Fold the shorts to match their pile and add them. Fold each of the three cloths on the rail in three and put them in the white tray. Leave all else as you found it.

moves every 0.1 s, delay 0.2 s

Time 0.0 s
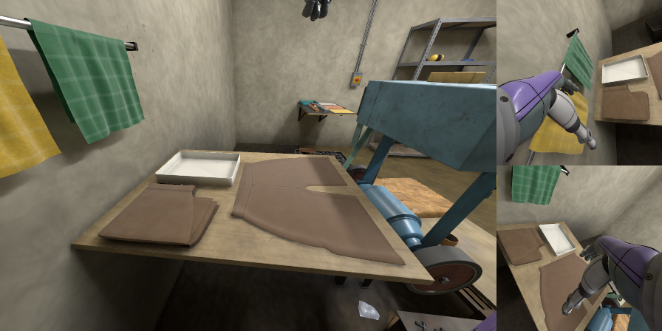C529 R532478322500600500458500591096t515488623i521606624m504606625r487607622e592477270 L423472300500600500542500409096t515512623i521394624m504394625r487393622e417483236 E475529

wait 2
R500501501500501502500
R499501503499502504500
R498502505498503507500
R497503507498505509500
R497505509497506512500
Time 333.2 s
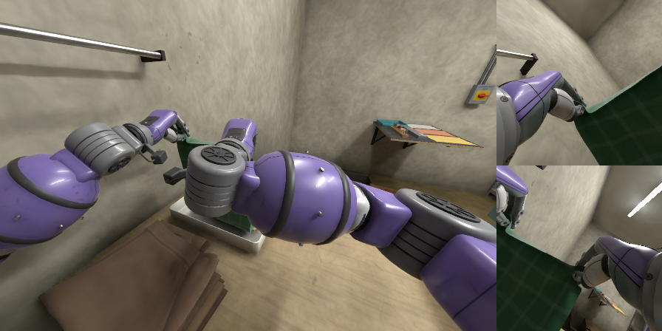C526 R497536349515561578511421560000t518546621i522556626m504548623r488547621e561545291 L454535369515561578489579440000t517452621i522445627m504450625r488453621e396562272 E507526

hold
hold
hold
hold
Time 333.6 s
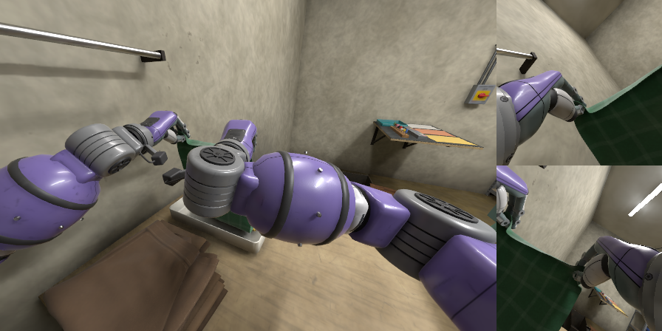C526 R497537349515562577511421561000t518546621i522556626m504548623r488547621e560546291 L454535369515562577489579439000t517452621i522445627m504450625r488453621e396562272 E507526

hold
hold
hold
hold
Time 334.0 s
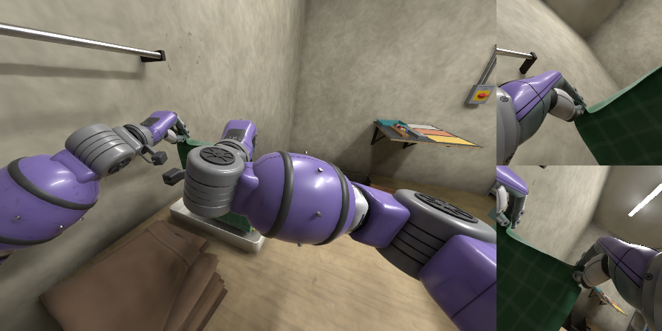C526 R497537349515562577511421561000t518546621i522556626m504548623r488547621e560546291 L454535369515562577489579439000t517452621i522445627m504450625r488453621e396562272 E507526

R502502503 L501501502
R503504505 L503503505
R504506509 L505505509
R505508511 L505506511
R506509512499500501500 L505507512
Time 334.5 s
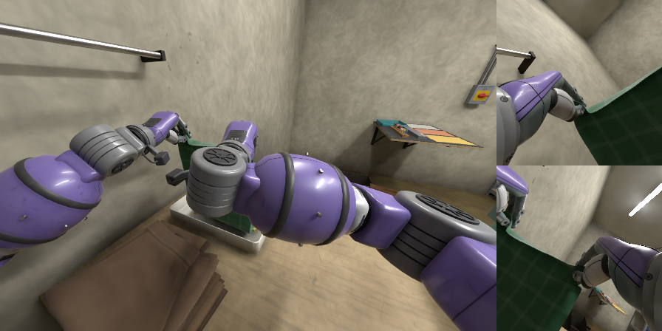C526 R498538351515562577511421561000t518546621i522556626m504548623r488547621e561546291 L454536371515562577489579439000t517452621i522445627m504450625r488453621e396563273 E507526

R506510512 L505508512499501501500
R506511512499501501500 L506509512
R505512511499501500500 L506510511498501500500
R505512511498500500500 L505512511
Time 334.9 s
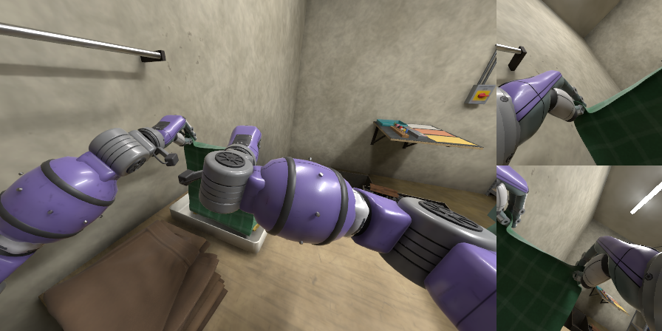C526 R500542356515563576512422562000t518546621i522556626m504548623r488547621e563549291 L457539376515563576487578439000t517452621i522445627m504450625r488453621e400564276 E507526

R505511511498500500500e504502499 L505512511499500500500
R505512511e504501499 L505513511499500501500
R505512511499501501500 L505513511498501500500
R505512511498501501500 L504513511498501500500
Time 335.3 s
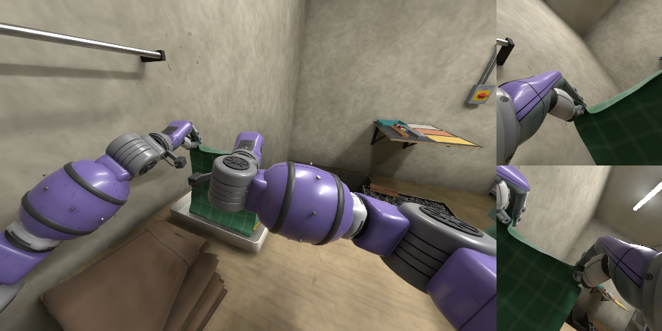C526 R502547361515565575513424563000t518546621i522556626m504548623r488547621e564550290 L459544381515564575487577437000t517452621i522445627m504450625r488453621e403566279 E507526

R505513511 L505513511
R505512510499500500500 L505513510499500500500
R505512510498501500500 L505513510498501501500
R505513511 L505513511
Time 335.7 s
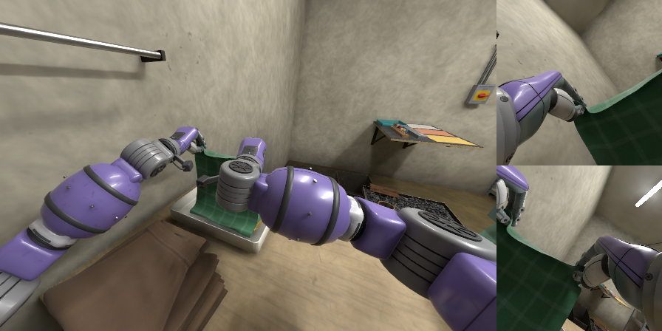C526 R505552365516566573514425565000t518546621i522556626m504548623r488547621e565552290 L461550385516566573486575435000t517452621i522445627m504450625r488453621e407568281 E507526

R505513511498500501500 L505512511499500500500
R506512511 L505512511498500500500
R506511511499501500500 L505512511
R505512511498501500500 L505511511499501500500
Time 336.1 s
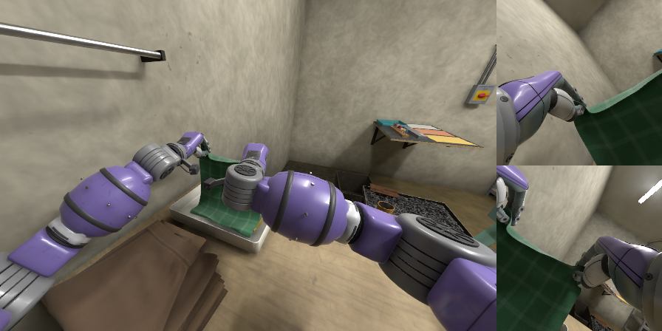C526 R507558370516568571515427567000t518546621i522556626m504548623r488547621e565555289 L463556390516568572485573434000t517452621i522445627m504450625r488453621e410569283 E507526

R504512511e500500500 L506512511498501500500
R505512511498501501500 L505512512
R505511511 L506512511499501501500
R505512511 L505511511499501501500
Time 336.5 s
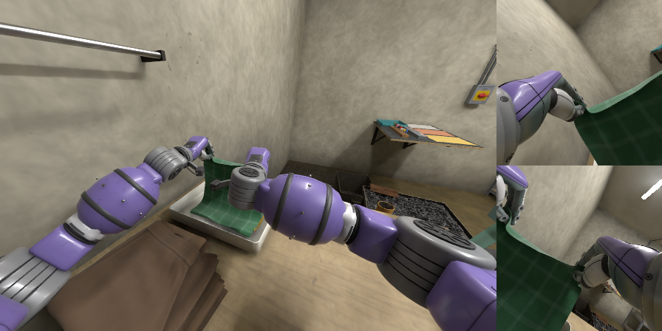C526 R509563375516570570516428568000t518546621i522556626m504548623r488547621e564556289 L466561395517570570484572432000t517452621i522445627m504450625r488453621e414569285 E507526

R505512511498500500500 L505511511498501500500
R505511511 L505512511
R505511511498501501500 L505512511498500501500
R505512511 L505512511
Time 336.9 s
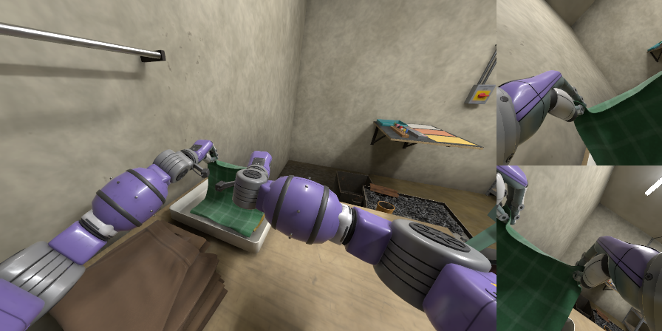C526 R511568379516572568517430570000t518546621i522556626m504548623r488547621e563557289 L468566399517571568483570431000t517452621i522445627m504450625r488453621e418569288 E507526

R505512511499501500500 L505511511499501500500
R505512511498501500500 L505512510498501500500
R505510510 L504510510
R504508508499500501500 L504508508
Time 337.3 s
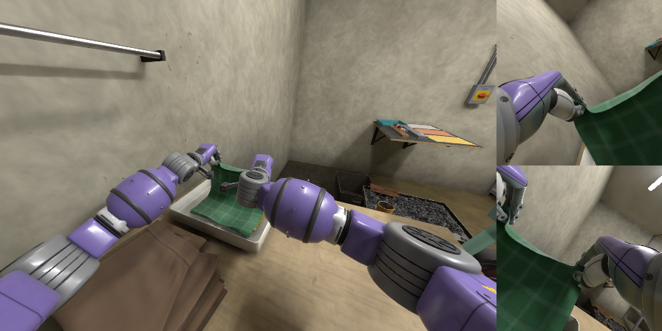C526 R513573384517573566518432571000t518546621i522556626m504548623r488547621e562559289 L470571404517573566482568429000t517452621i522445627m504450625r488453621e422569290 E507526

R503506505 L503506506499500500500
R501503503
L500501501
hold
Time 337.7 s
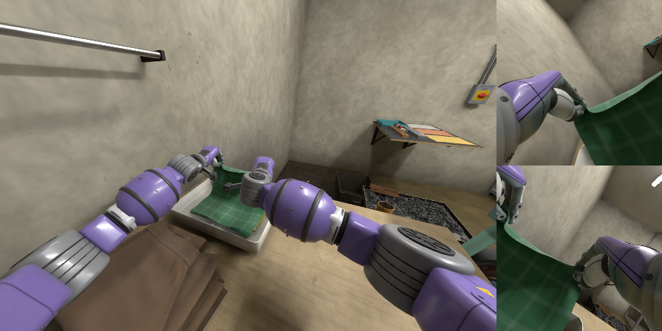C526 R515576387517574565519433572000t518546621i522556626m504548623r488547621e560559289 L471574407517574565481567428000t517452621i522445627m504450625r488453621e426568292 E507526

hold
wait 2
R499502498499500500500 L500502498
R498504496 L498504496499501501500
R497506493499501500500e501500500 L497506494
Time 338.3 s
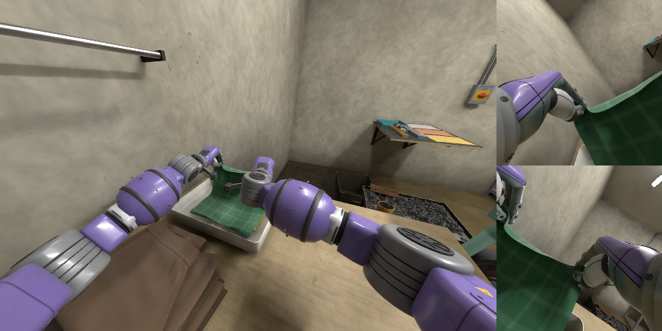C526 R515576387517574565519433572000t518546621i522556626m504548623r488547621e560560289 L471574407517574565481567428000t517452621i522445627m504450625r488453621e426568292 E507526

R497507491498501500500 L496507492499500500500
R496508491 L495510490498500500500
R495509491498500501500 L495509490498501501500e489501494
R495509491498500501500 L496509490498501501500e489501494
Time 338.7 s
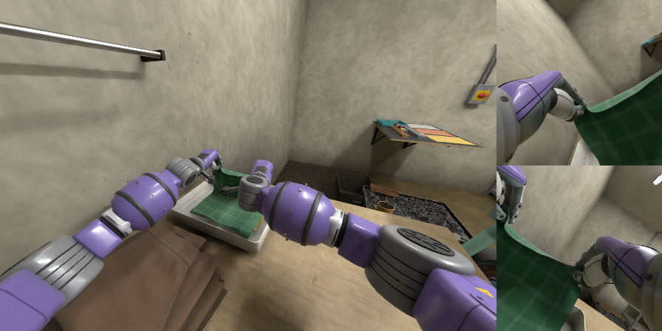C526 R513579384517576563520434573000t518546621i522556626m504548623r488547621e561560289 L470577404517575563481566427000t517452621i522445627m504450625r488453621e424569291 E507526

R495509490498501501500 L495510490498500500500e490503494
R496509490498501500500 L496510490498500500500
R495508491498500500500 L495509491498500501500
R496509491497500500500 L495510491498501501500
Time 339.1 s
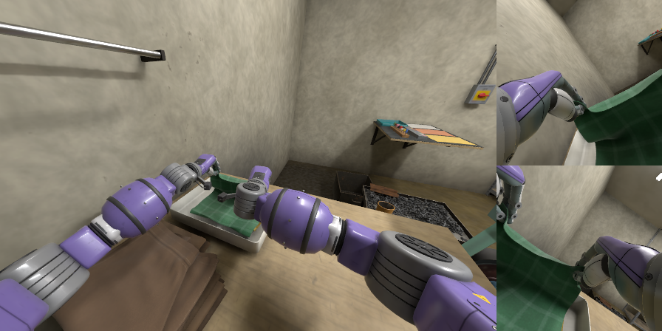C526 R511583380517577561521437574000t518546621i522556626m504548623r488547621e561562288 L468581400517577561480563425000t517452621i522445627m504450625r488453621e419571288 E507526

R495509490 L495510490498501500500
R495509490498501501500 L495510490498501500500
R496509491498501501500 L496509491498500500500
R496509491 L496510491498500501500
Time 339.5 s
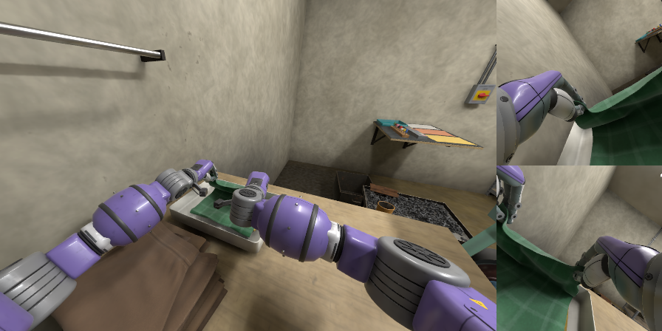C526 R509587376517579559521439576000t518546621i522556626m504548623r488547621e561564287 L466586395517579559478561424000t517452621i522445627m504450625r488453621e416572285 E507526

R496509491498500500500 L496510490
R496509491498501500500 L495511490498501500500
R495509491 L495511490
R496510491499500501500 L496510491
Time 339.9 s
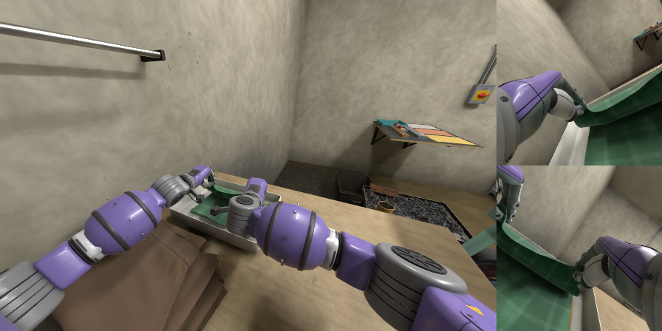C526 R508591372516581557522441578000t518546621i522556626m504548623r488547621e560567286 L464590391516580557478559423000t517452621i522444627m504450625r488453621e413574282 E507526

R496510491498500501500e500503498 L497511491499500501500
R497509491e499502499 L496510491498500501500
R496509490499501500500e498503499 L496510490498501501500
R496509490498501500500 L496509489
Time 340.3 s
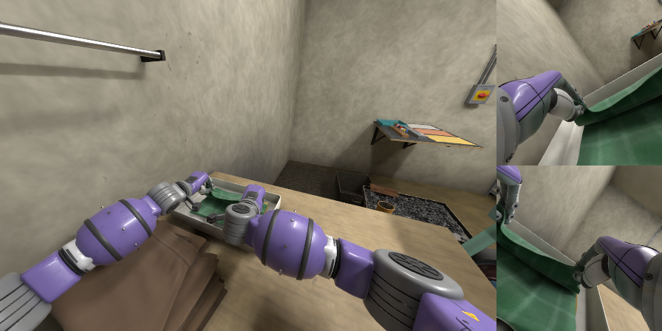C526 R506595368516582555523443579000t518546621i522556626m504548623r488547621e560569285 L462595387516582555477558422000t517452621i522444627m504450625r488453621e410576278 E507526

R495508490 L496508489499501500500
R496507489 L495507489499500500500
R496506489 L496507490
R497505491 L496505492
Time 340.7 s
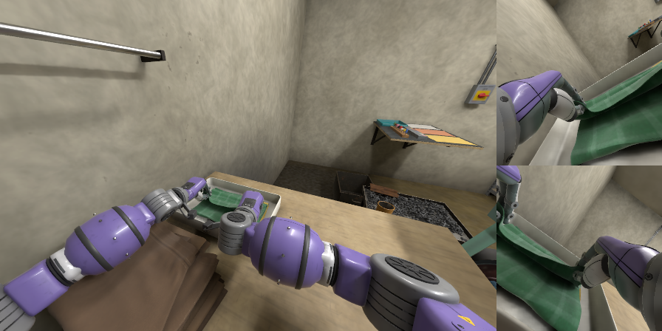C526 R504599363516583554524444579000t518546621i522556626m504548623r488547621e559571284 L460598383517583554476556421000t517452621i522444627m504450625r488453621e407577275 E507526

R497504494 L497503494
R498502497 L499502496
hold
L500500500
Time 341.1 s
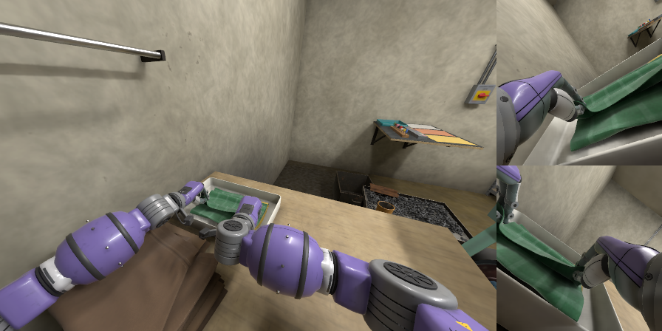C526 R503600360516583554524444579000t518546621i522556626m504548623r488547621e559573283 L459600379516583554476556421000t517452621i522444627m504450625r488453621e404578272 E507526

hold
R500500499
R498500496 L499500497
R497500493 L497500493
R496500492499500501500 L496500492499500500500
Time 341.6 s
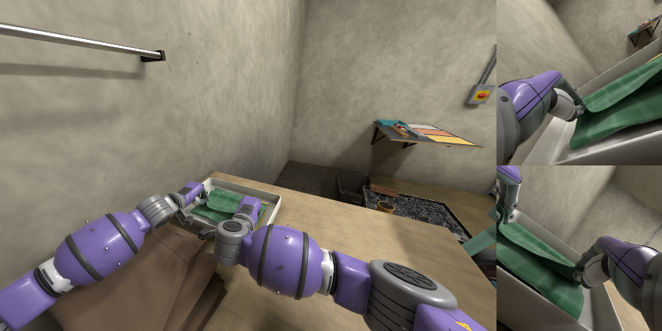C526 R503600360516583554524444579000t518546621i522556626m504548623r488547621e559573283 L459600379516583553476556421000t517452621i522444627m504450625r488453621e404578271 E507526

R496500493498500501500t500521490 L496501493498500500500
R498500495t499511495i498488494m500503500r499507501 L498500495t501490495i498513494m500500498r499494501
R499499498t497490501i499506499m500516502r499517502 L499499498t499511502i499493500m500489500r500486501
R500497500t497476503i499511499m500521502r499520501 L500497500t499526503i499485499m500483500r500476501
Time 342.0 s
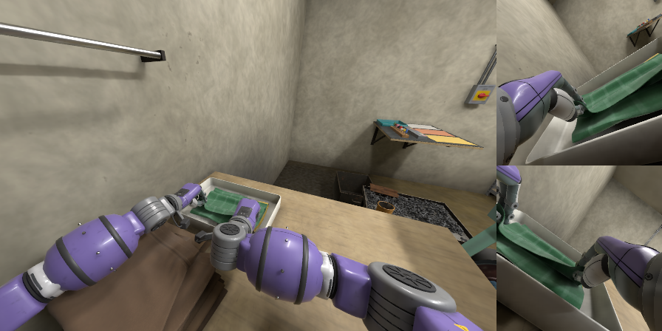C526 R501600356516584552524446580000t518546621i522556626m504548623r488547621e559574283 L457600376516584552476555420000t517452621i522444627m504450625r487453621e402577269 E507526

R500496500t497472504i500516499m500518502r500520500 L500497500t499530504m500479501r500483500
R500496499t499481502m500512501r501511499 L499497499i499487499r501491499
R500497498t500493500i500507500r501506499 L499496499t499508500i500494499m500493500r500494499
R500497497 L499496498t500501500m500499500
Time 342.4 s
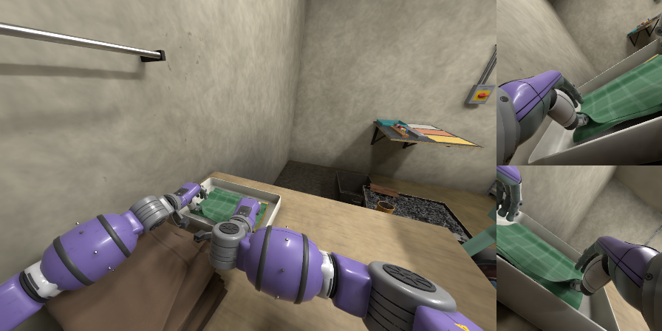C526 R501599356516584552524446580031t515523624i521570625m504569625r487570622e558574283 L457599376516584552476555420031t515477624i521431626m504430625r487431622e401577269 E507526

R501496496 L498496497
R501496495 L497496496
R501495494 L496496496i500500501
R500494493e503496502 L495494496
